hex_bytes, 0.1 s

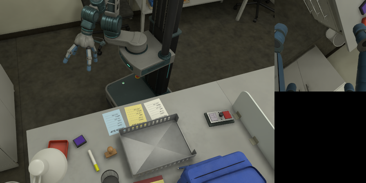R -278 1007 946, -26 89 -38, -77 -43 -47, 160, tips 0 -93 158, 93 0 158, 0 93 158, -93 0 158. Base. Camera 1240, 3 81 59, 100 -3 0

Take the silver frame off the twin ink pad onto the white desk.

8008008008008008000008008008008008008008008008008008008009418088C3
